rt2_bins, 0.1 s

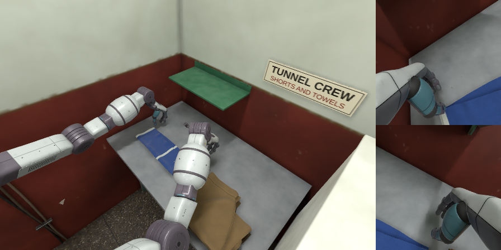R 958 -75 112, -13 8 -99, 97 -18 -14, 38, tips 22 29 153, 30 87 154, 6 87 154. L 984 360 58, -25 1 -97, -97 4 25, 38, tips 21 -29 154, 30 -87 155, 6 -87 154. Base. Camera 364 -480 952, 55 50 -67, 68 -74 0

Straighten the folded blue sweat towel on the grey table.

0 128 128 128 128 128 128 173 128 128 128 128 128 128 128 128 128 129 128 128 128 128 128 174 128 128 128 128 128 128 128 128 128 128 128 128
